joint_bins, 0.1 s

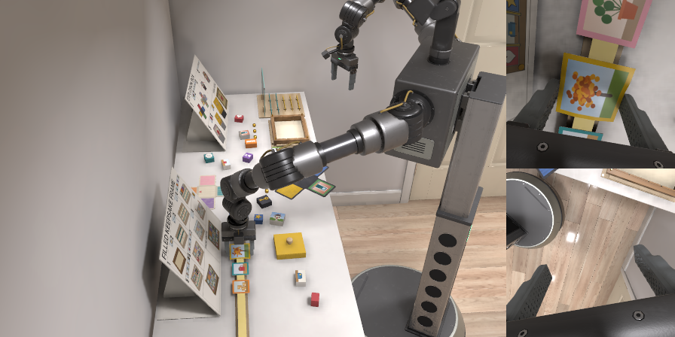R joints 120 38 -116 126 -71 15 113, 440 -260 312, 0 0 -100, 88 -48 0, 95. L joints 82 53 -125 78 -48 4 -121, 485 507 20, 0 0 -100, -85 -52 0, 69. Torso joints 827. Base. Camera -187 1570 1321, 40 -69 -60, -87 -48 -2

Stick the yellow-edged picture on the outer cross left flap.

128 128 128 128 128 128 128 221 128 128 128 128 128 128 128 155 128 128 128 128
